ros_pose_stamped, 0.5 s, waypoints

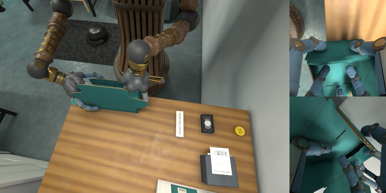R 622 -82 838, -1 75 -67, 0 67 75, 27, tips 0 -31 176, 82 -2 180, 0 15 179, -79 2 178. L 604 113 861, 15 -11 -98, 69 73 2, 72, tips 0 50 179, 49 0 179, 0 -42 179, -42 0 179. Base. Camera 881 234 1531, -38 -10 -92, -17 98 -4
right_pose: {position: {x: 0.6220, y: -0.0823, z: 0.8379}, orientation: {x: 0.003, y: -0.913, z: -0.408, w: 0.002}}
right_gripper: {position: 0.0265}
right_thumb: {thumb_x: 0.0000, thumb_y: -0.0312, thumb_z: 0.1757}
right_index: {index_x: 0.0818, index_y: -0.0015, index_z: 0.1805}
right_middle: {middle_x: 0.0001, middle_y: 0.0149, middle_z: 0.1793}
right_ring: {ring_x: -0.0787, ring_y: 0.0016, ring_z: 0.1783}
left_pose: {position: {x: 0.6037, y: 0.1128, z: 0.8615}, orientation: {x: 0.368, y: 0.925, z: -0.025, w: 0.089}}
left_gripper: {position: 0.0721}
left_thumb: {thumb_x: 0.0000, thumb_y: 0.0498, thumb_z: 0.1788}
left_index: {index_x: 0.0493, index_y: 0.0002, index_z: 0.1791}
left_middle: {middle_x: -0.0002, middle_y: -0.0419, middle_z: 0.1793}
left_ring: {ring_x: -0.0418, ring_y: -0.0003, ring_z: 0.1787}
base: {forward: 0.0000, left: 0.0000, turn_left: 0.000}

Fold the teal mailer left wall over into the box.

right_pose: {position: {x: 0.6215, y: -0.0806, z: 0.8298}, orientation: {x: -0.005, y: -0.909, z: -0.417, w: 0.005}}
right_gripper: {position: 0.0534}
right_thumb: {thumb_x: 0.0000, thumb_y: -0.0583, thumb_z: 0.1837}
right_index: {index_x: 0.0743, index_y: -0.0012, index_z: 0.1807}
right_middle: {middle_x: 0.0001, middle_y: 0.0155, middle_z: 0.1793}
right_ring: {ring_x: -0.0735, ring_y: 0.0007, ring_z: 0.1782}
left_pose: {position: {x: 0.6050, y: 0.1171, z: 0.8555}, orientation: {x: 0.369, y: 0.926, z: -0.014, w: 0.083}}
left_gripper: {position: 0.0631}
left_thumb: {thumb_x: 0.0000, thumb_y: 0.0504, thumb_z: 0.1786}
left_index: {index_x: 0.0488, index_y: -0.0003, index_z: 0.1787}
left_middle: {middle_x: 0.0003, middle_y: -0.0313, middle_z: 0.1787}
left_ring: {ring_x: -0.0325, ring_y: -0.0003, ring_z: 0.1787}
base: {forward: 0.0001, left: 0.0000, turn_left: 0.000}
